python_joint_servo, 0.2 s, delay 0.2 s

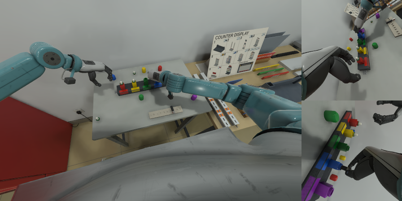R joints 46 42 -66 116 -3 -58 1, 548 -161 107, 71 -39 -59, 50 87 2, 3, tips 15 33 124, 16 56 125, 7 45 63. L joints 78 44 -76 98 83 -56 -10, 522 130 153, 0 0 -100, -50 86 0, 44, tips 15 -17 124, 24 -76 126, 6 -76 125. Torso joints 314. Base. Camera 130 -16 552, 48 -12 -87, -25 -97 0
right.servo_j([0.811, 0.732, -1.156, 2.019, -0.044, -1.011, 0.020])
right.gripper.move(0.003)
right.move_thumb(0.015, 0.033, 0.124)
right.move_index(0.016, 0.056, 0.125)
right.move_middle(0.007, 0.045, 0.063)
left.servo_j([1.362, 0.770, -1.329, 1.708, 1.444, -0.970, -0.169])
left.gripper.move(0.044)
left.move_thumb(0.015, -0.017, 0.124)
left.move_index(0.024, -0.076, 0.126)
left.move_middle(0.006, -0.076, 0.125)
torso.move(0.314)
base.move(0.000, 0.000, 0.000)

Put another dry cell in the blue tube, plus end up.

right.servo_j([0.766, 0.716, -1.165, 1.984, -0.141, -0.980, 0.045])
right.gripper.move(0.000)
right.move_thumb(0.016, 0.040, 0.122)
right.move_index(0.017, 0.049, 0.123)
left.gripper.move(0.043)
left.move_thumb(0.015, -0.018, 0.124)
left.move_index(0.024, -0.076, 0.125)
